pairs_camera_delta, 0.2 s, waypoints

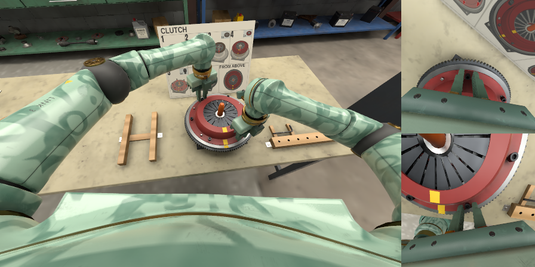R 154 9 507, 0 48 88, 86 -44 24, 20. L 6 -164 603, 0 48 88, 86 -45 24, 20. Base. Camera 529, 0 -49 -87

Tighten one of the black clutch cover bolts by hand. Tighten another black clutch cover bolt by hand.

R: position x=+2 y=-2 z=+2 rotation rx=+0.0 ry=-15.4 rz=-27.5 grip=-2 | L: position x=-3 y=+2 z=-2 rotation rx=+0.0 ry=-15.2 rz=-27.0 grip=-2 | base forward=+0 left=+0 turn_left=+0.0
